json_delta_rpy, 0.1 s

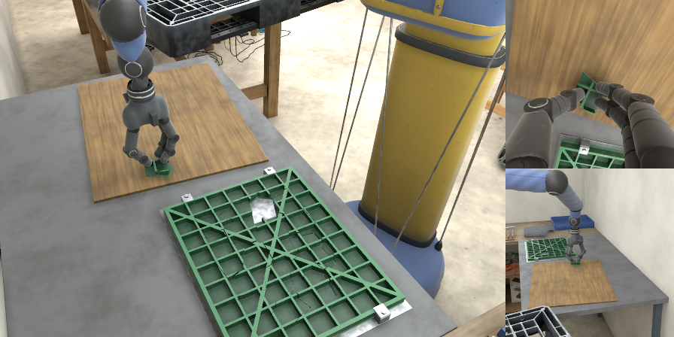R 750 -347 46, -1 0 -100, -99 14 1, 17, tips 0 -20 177, 15 19 178, -15 19 178. Base. Camera 1216 430 754, -55 -52 -65, -68 73 0

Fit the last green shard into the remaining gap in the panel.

{"arm": {"position": {"x": -0.2, "y": -0.2, "z": -2.5}, "grip": 0.12}}
